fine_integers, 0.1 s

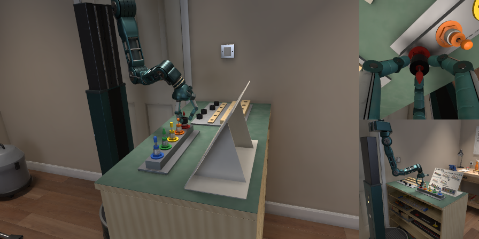R 439 -136 948, -1 0 -100, -92 -39 1, 37, tips 0 -27 152, 23 13 152, -24 14 152. Base. Camera 905 -1141 1332, -41 85 -33, 91 42 -7
43922,-13561,94841,26166,-17273,-78,3749,0,-2702,15162,2305,1331,15172,-2383,1376,15202,0,0,0

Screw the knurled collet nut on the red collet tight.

44021,-13663,94877,27776,-14597,-76,3937,0,-2722,15164,2490,1422,15185,-2393,1387,15200,-7,1,-6
